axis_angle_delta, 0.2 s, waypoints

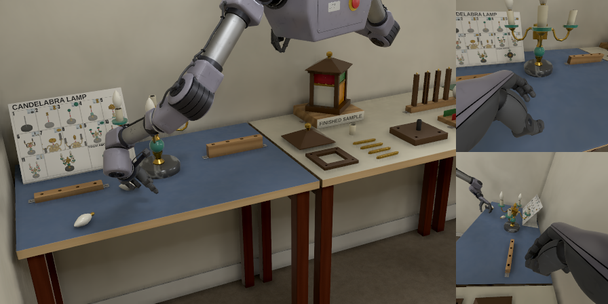R 395 -256 376, -21 25 -94, 66 75 5, 0, tips 15 41 124, 21 52 125, 5 49 125, -12 41 60, -27 39 55. L 294 452 78, -13 -55 -82, -97 24 0, 49, tips 15 -15 124, 23 -79 125, 5 -79 125, -11 -40 66, -27 -37 59. Base. Camera -1018 1210 831, 71 -58 -40, -65 -76 -5

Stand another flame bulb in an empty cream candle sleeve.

right position: 0.0 0.0 -0.1; rotation: -0.57 -0.27 -0.78 0.5; thumb: 0.0 0.3 -0.2; index: 0.0 -0.2 -0.1; middle: 0.0 0.0 -0.1; ring: 0.0 0.0 0.0; little: 0.0 0.0 0.0
left position: -0.1 0.0 0.0; rotation: 0.18 0.51 -0.84 0.7; thumb: 0.0 0.0 0.0; index: 0.0 0.0 0.0; middle: 0.0 0.0 0.0; ring: 0.0 0.0 -0.1; little: 0.0 0.0 0.0
base: -1.4 3.1 -4.5
